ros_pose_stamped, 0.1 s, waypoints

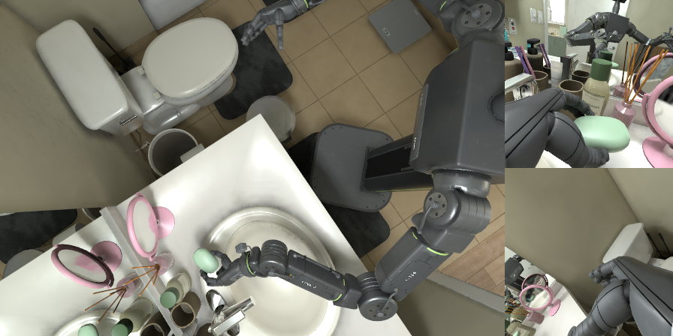R 559 -119 1114, 8 98 -18, 96 -13 -24, 81, tips 13 -10 103, 18 89 104, 3 90 105, -11 90 102, -24 88 86. L 586 474 978, 75 -15 -64, -23 -97 -3, 45, tips 13 -12 105, 20 -68 106, 5 -70 105, -8 -35 47, -18 -35 43. Camera 510 276 1847, 1 -10 -99, -98 -20 1
right_pose: {position: {x: 0.5591, y: -0.1186, z: 1.1144}, orientation: {x: -0.626, y: -0.447, z: -0.414, w: 0.487}}
right_gripper: {position: 0.0806}
right_thumb: {thumb_x: 0.0125, thumb_y: -0.0103, thumb_z: 0.1033}
right_index: {index_x: 0.0178, index_y: 0.0890, index_z: 0.1043}
right_middle: {middle_x: 0.0033, middle_y: 0.0896, middle_z: 0.1053}
right_ring: {ring_x: -0.0106, ring_y: 0.0899, ring_z: 0.1022}
right_little: {little_x: -0.0236, little_y: 0.0879, little_z: 0.0858}
left_pose: {position: {x: 0.5862, y: 0.4739, z: 0.9780}, orientation: {x: 0.899, y: -0.111, z: 0.422, w: 0.033}}
left_gripper: {position: 0.0449}
left_thumb: {thumb_x: 0.0133, thumb_y: -0.0118, thumb_z: 0.1045}
left_index: {index_x: 0.0201, index_y: -0.0683, index_z: 0.1055}
left_middle: {middle_x: 0.0054, middle_y: -0.0702, middle_z: 0.1054}
left_ring: {ring_x: -0.0081, ring_y: -0.0351, ring_z: 0.0475}
left_little: {little_x: -0.0185, little_y: -0.0349, little_z: 0.0427}

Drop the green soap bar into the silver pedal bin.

right_pose: {position: {x: 0.5588, y: -0.1191, z: 1.1138}, orientation: {x: -0.626, y: -0.447, z: -0.414, w: 0.486}}
right_thumb: {thumb_x: 0.0400, thumb_y: 0.0097, thumb_z: 0.1028}
right_index: {index_x: 0.0193, index_y: 0.1005, index_z: 0.0988}
right_middle: {middle_x: 0.0033, middle_y: 0.0976, middle_z: 0.1038}
right_ring: {ring_x: -0.0111, ring_y: 0.0929, ring_z: 0.1012}
left_pose: {position: {x: 0.5862, y: 0.4740, z: 0.9780}, orientation: {x: 0.900, y: -0.113, z: 0.420, w: 0.031}}
left_gripper: {position: 0.0299}
left_thumb: {thumb_x: 0.0154, thumb_y: -0.0298, thumb_z: 0.1015}
left_index: {index_x: 0.0192, index_y: -0.0573, index_z: 0.1042}
left_middle: {middle_x: 0.0053, middle_y: -0.0634, middle_z: 0.1042}
left_ring: {ring_x: -0.0082, ring_y: -0.0344, ring_z: 0.0482}
left_little: {little_x: -0.0179, little_y: -0.0342, little_z: 0.0439}
